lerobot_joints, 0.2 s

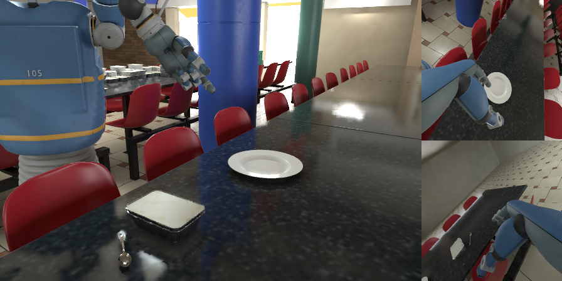R joints 120 44 39 125 -4 27 13, 656 -54 1016, 12 87 -48, 96 -22 -16, 154, tips 26 -17 196, 37 167 199, 7 168 200, -22 168 194. L joints 157 4 -14 124 118 41 46, 519 623 1092, 58 58 -57, 80 -27 54, 75, tips 27 -4 198, 27 -139 200, 11 -70 120, -18 -64 107. Torso joints 251. Camera 1534 434 1228, -93 18 -31, 19 98 0
{"right_j1.pos": 120.0, "right_j2.pos": 43.7, "right_j3.pos": 39.1, "right_j4.pos": 124.6, "right_j5.pos": -4.2, "right_j6.pos": 26.6, "right_j7.pos": 12.9, "right_grip.pos": 100, "right_thumb_x.pos": 26.3, "right_thumb_y.pos": -17.3, "right_thumb_z.pos": 196.4, "right_index_x.pos": 37.1, "right_index_y.pos": 167.0, "right_index_z.pos": 198.5, "right_middle_x.pos": 7.0, "right_middle_y.pos": 167.8, "right_middle_z.pos": 199.6, "right_ring_x.pos": -22.1, "right_ring_y.pos": 168.4, "right_ring_z.pos": 193.7, "left_j1.pos": 157.3, "left_j2.pos": 4.3, "left_j3.pos": -14.1, "left_j4.pos": 124.0, "left_j5.pos": 117.9, "left_j6.pos": 41.4, "left_j7.pos": 46.3, "left_grip.pos": 49, "left_thumb_x.pos": 26.5, "left_thumb_y.pos": -4.2, "left_thumb_z.pos": 198.2, "left_index_x.pos": 26.6, "left_index_y.pos": -139.0, "left_index_z.pos": 199.7, "left_middle_x.pos": 10.6, "left_middle_y.pos": -70.2, "left_middle_z.pos": 120.0, "left_ring_x.pos": -18.3, "left_ring_y.pos": -64.5, "left_ring_z.pos": 106.7, "t1.pos": 251.0}

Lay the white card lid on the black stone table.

{"right_j1.pos": 120.0, "right_j2.pos": 43.7, "right_j3.pos": 39.1, "right_j4.pos": 124.6, "right_j5.pos": -4.3, "right_j6.pos": 26.6, "right_j7.pos": 12.9, "right_grip.pos": 100, "right_thumb_x.pos": 26.3, "right_thumb_y.pos": -17.3, "right_thumb_z.pos": 196.4, "right_index_x.pos": 37.1, "right_index_y.pos": 167.0, "right_index_z.pos": 198.5, "right_middle_x.pos": 7.0, "right_middle_y.pos": 167.8, "right_middle_z.pos": 199.6, "right_ring_x.pos": -22.1, "right_ring_y.pos": 168.4, "right_ring_z.pos": 193.7, "left_j1.pos": 156.2, "left_j2.pos": 8.4, "left_j3.pos": -11.8, "left_j4.pos": 119.5, "left_j5.pos": 124.0, "left_j6.pos": 41.1, "left_j7.pos": 49.3, "left_grip.pos": 45, "left_thumb_x.pos": 26.6, "left_thumb_y.pos": -7.9, "left_thumb_z.pos": 198.3, "left_index_x.pos": 26.6, "left_index_y.pos": -138.8, "left_index_z.pos": 199.7, "left_middle_x.pos": 10.6, "left_middle_y.pos": -70.2, "left_middle_z.pos": 118.5, "left_ring_x.pos": -18.3, "left_ring_y.pos": -64.5, "left_ring_z.pos": 106.5, "t1.pos": 251.0}
